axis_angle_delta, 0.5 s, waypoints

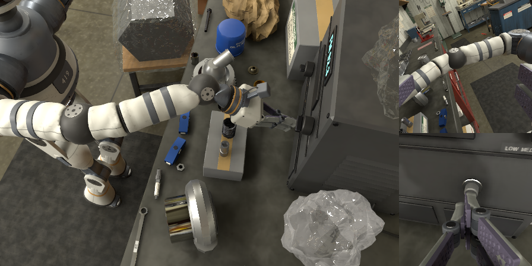R 727 -71 136, 87 13 -47, 14 -99 0, 0. L 283 93 337, -19 -96 -21, -90 26 -36, 120. Camera 622 -532 848, -12 47 -87, 97 23 -1

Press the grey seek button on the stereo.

right position: 0.5 0.0 0.0; rotation: -0.07 -0.81 -0.59 0.1; gripper: 0.0
left position: 0.0 0.0 0.0
